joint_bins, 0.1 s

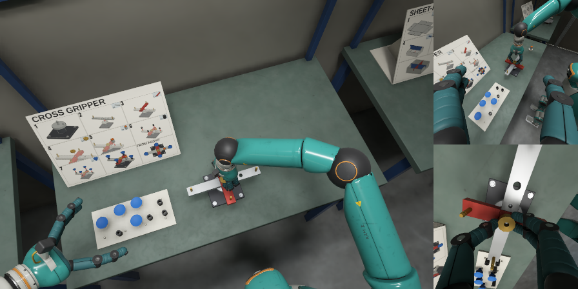R joints 120 29 -110 76 -58 65 40, 507 0 99, 1 1 -100, -94 -33 -1, 20, tips 0 -20 145, 12 17 146, -12 19 146. L joints 36 73 35 105 -62 95 -108, 388 338 404, 46 -75 -48, -86 -51 -2, 126, tips 0 75 145, 12 -74 147, -12 -74 147. Torso joints 477. Base. Camera 198 133 1108, 39 -13 -91, -30 -95 1

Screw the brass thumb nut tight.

132 127 122 129 133 123 171 11 128 128 128 128 128 128 128 128 128 128 128 128 128 128 128 128 255 128 128 128 128 128 128 128 128 128 128 128 128 128
